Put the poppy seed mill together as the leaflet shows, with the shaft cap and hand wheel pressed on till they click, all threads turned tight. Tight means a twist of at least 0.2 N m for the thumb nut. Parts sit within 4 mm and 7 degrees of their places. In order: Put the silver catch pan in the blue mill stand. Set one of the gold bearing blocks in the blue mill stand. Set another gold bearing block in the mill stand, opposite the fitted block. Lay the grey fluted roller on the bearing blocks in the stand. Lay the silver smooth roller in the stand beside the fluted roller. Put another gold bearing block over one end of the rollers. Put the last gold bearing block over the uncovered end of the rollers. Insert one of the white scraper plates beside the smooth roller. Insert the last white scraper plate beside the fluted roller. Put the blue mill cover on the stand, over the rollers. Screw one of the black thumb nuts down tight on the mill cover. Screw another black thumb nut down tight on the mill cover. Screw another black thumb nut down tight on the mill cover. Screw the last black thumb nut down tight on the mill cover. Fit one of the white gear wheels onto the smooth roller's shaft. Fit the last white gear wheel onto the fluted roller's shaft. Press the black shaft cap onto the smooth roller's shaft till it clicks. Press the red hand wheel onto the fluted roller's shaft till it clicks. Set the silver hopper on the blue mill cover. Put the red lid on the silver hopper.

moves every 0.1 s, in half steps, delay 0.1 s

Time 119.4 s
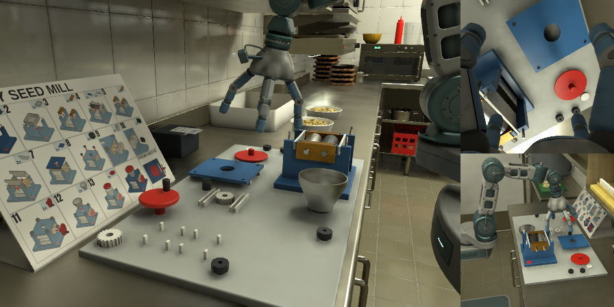C516 R516541468482598508512495599160t500410658i591500657m500590657r409500657e594462440

R449552509498514503500
R457558508498512503500
R460562507499510502500
R463556505497510498500
R470546506495508492500
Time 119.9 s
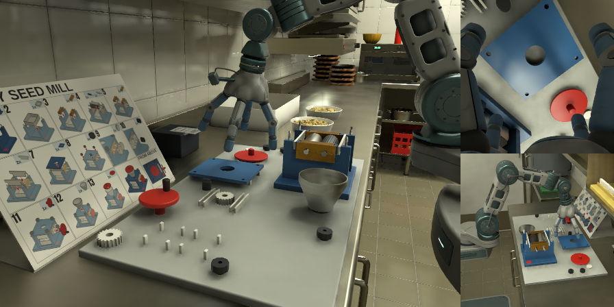C516 R501556471482598508526497597160t500410658i591500657m500590657r409500657e575468444

R480530506494504484500
R489516502491502480500
R493506500491502480500
R497502501494502484500
R500502500497500491500
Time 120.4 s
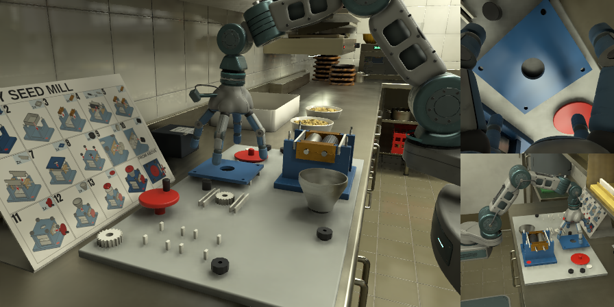C516 R497562471496600502529500596160t500410658i591500657m500590657r409500657e564474446

R500500500
hold
hold
hold
R500508500t500497500i503500500m500503500r497500500
R500516500
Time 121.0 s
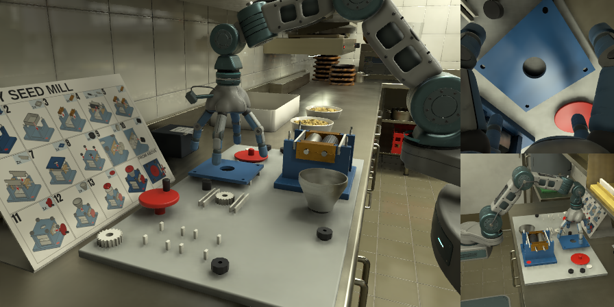C516 R497562471500600500529500596160t500409658i591500657m500590657r409500657e562475447

R502532501
R503542499
R500544500
R500540500
R500526500
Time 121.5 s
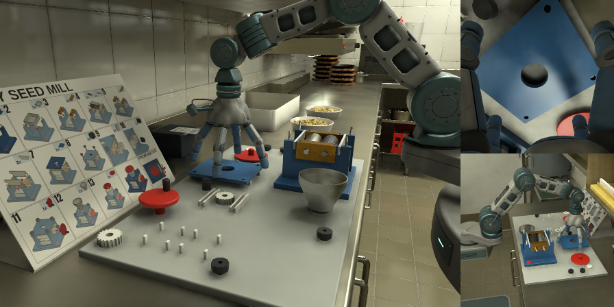C516 R497571471500600500529500596160t500406658i594500657m500593657r406500657e559478448

R500514500
hold
hold
hold
Rt500505500i495500500m500494500r506500500
hold
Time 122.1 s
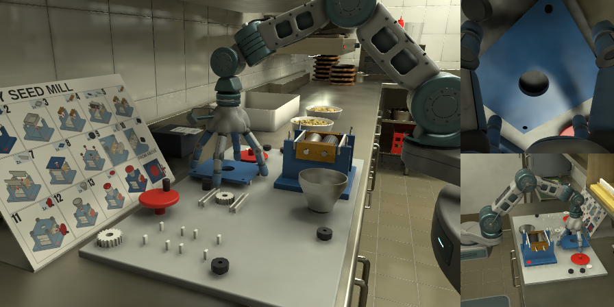C516 R497574471500600500529500596160t500407658i594500657m500593657r406500657e559479448

Ri495500500m500494500r506500500
Rt500504500i495500500m500495500r505500500
Rt500505500i495500500m500494500r506500500
Ri495500500m500495500r501500500
R500500500t500504500i501500500m500495500
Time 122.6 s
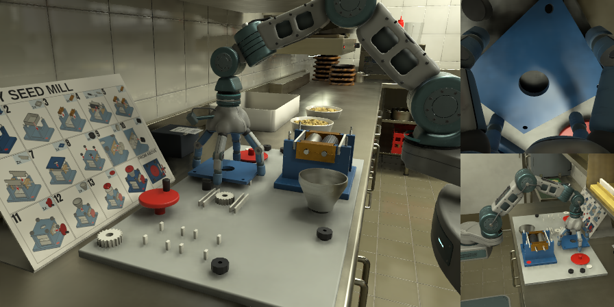C516 R497574471500600500529500596148t500416658i586500657m500582657r414500657e559479448

Rt500504500i501500500m500495500
Rt500504500m500495500
Rt500504500m500495500
Rt500499500m500495500
Rm500495500
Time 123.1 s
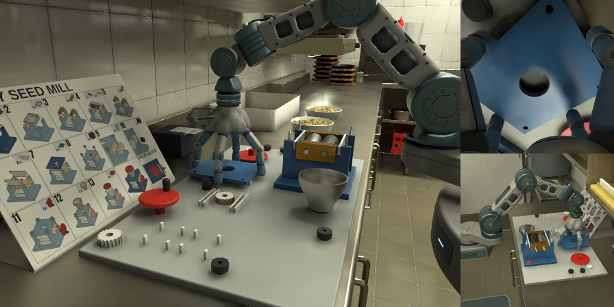C516 R497574471500600500529500596137t500419658i587500657m500575657r413500657e559479448

Rm500495500
Rm500495500
Rm500495500
Rm500495500
Rm500495500
Rt500501500i498500501m500498500r503500501
Rt500509502i485500504m500486501r516500504
Rt500518502i471500504m500473498r530500504
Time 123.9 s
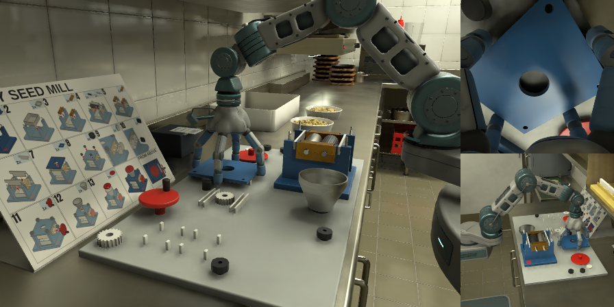C516 R498574471500600500529500596132t500418658i587500657m500569657r413500657e559479448

Rt500524502i462500503m500464496r539500503
R500496500
R500490500502500501500
R501478498503500507500
R504466498506500513500
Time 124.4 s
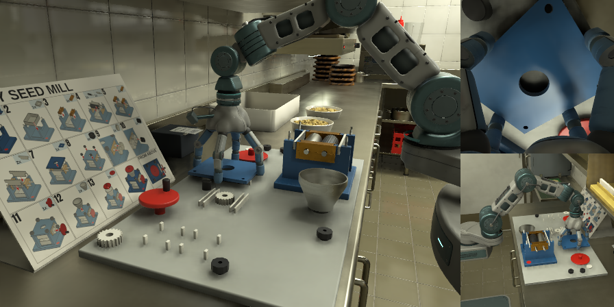C516 R497573471499600501529499596126t500421658i584500658m500567658r416500658e559478448

R508452498507500519500
R513440499507500522500e570464491
R524428496507500519500
R535418497506500513500
R544410495
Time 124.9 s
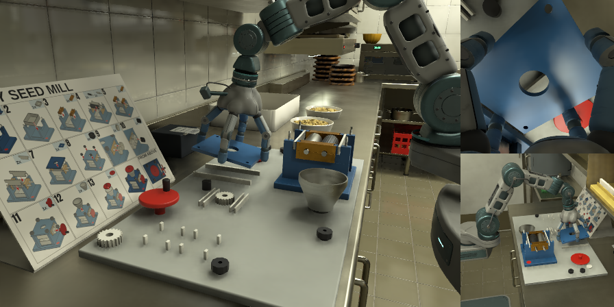C516 R501559471483598508530498595126t500421658i584500658m500567658r416500658e574470445

R554406494
R564414494
R574426493
R586448492498500496500
R596470491495500492500
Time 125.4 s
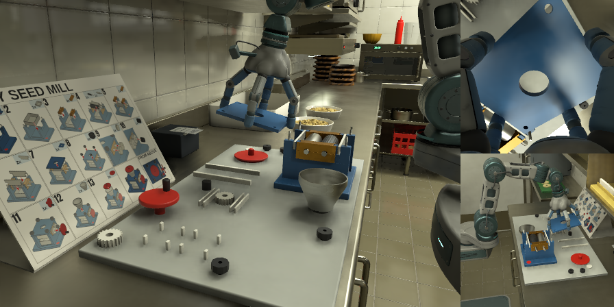C516 R517537469481598508529498596126t500421658i584500658m500567658r416500658e594461440

R604492491493500486500
R605504490491500480500
R602512490491500480500
R595516490491500480500
R575522492494500484500
